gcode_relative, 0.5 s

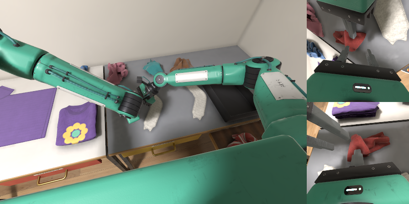R 532 5 834, -13 76 -64, 99 17 0, 0. L 477 29 870, 45 11 -89, -86 -23 -46, 55. Base. Head -12 54. Camera 127 -16 1413, 57 -12 -81, -21 -98 0

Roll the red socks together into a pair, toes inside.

T1 G91 G1 X0.0 Y-0.4 Z0.0 A0.0 B0.0 C0.0 S1.1
T2 G91 G1 X-0.5 Y-0.4 Z-20.3 A3.7 B-13.4 C-1.5 S54.7
